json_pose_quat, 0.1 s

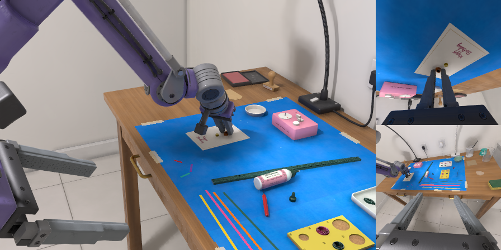R 442 -48 1052, 35 76 -54, 76 -57 -31, 80. L 378 661 766, 5 59 -80, -100 8 0, 12. Camera 670 -362 1339, -33 82 -47, 93 37 0
{"right": {"position": [0.442, -0.048, 1.052], "rotation": [0.329, -0.815, -0.327, -0.347], "gripper": 0.080}, "left": {"position": [0.378, 0.661, 0.766], "rotation": [0.230, -0.644, 0.699, 0.212], "gripper": 0.012}}

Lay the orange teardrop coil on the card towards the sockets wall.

{"left": {"gripper": 0.027}}
